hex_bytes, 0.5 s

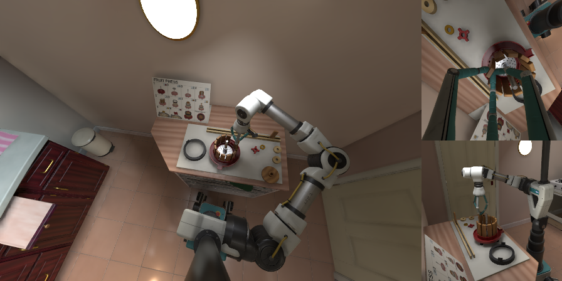R 155 749 373, 3 100 0, -98 3 -20, 6, tips 0 -13 198, 5 6 196, -5 6 196. Base. Camera 946, 0 90 45, 100 0 0

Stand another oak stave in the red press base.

80981296083E7FE7E4FFF800800800800800800800800800800800800
